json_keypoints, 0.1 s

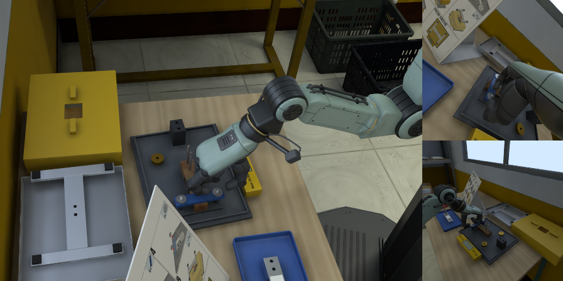R 496 254 56, -1 0 -100, 88 47 0, 17, tips 22 31 128, 23 82 130, 8 52 90, -13 48 80. Base. Camera 444 925 951, 8 -67 -74, -98 -20 8
{"arm": {"points": [497.1, 254.2, 176.3, 480.0, 245.8, 56.3, 512.8, 263.1, 56.2], "thumb": [22.3, 30.8, 128.1], "index": [23.1, 81.8, 130.0], "middle": [7.8, 52.1, 89.6], "ring": [-13.3, 48.3, 80.1]}, "base": [0.0, 0.0, 0.000]}

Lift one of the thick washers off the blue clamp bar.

{"arm": {"points": [496.8, 254.1, 167.2, 480.3, 246.0, 47.2, 512.7, 263.1, 47.2], "thumb": [22.2, 31.0, 128.2], "index": [23.1, 81.9, 130.1], "middle": [7.8, 52.2, 89.0], "ring": [-13.3, 48.7, 79.9]}}
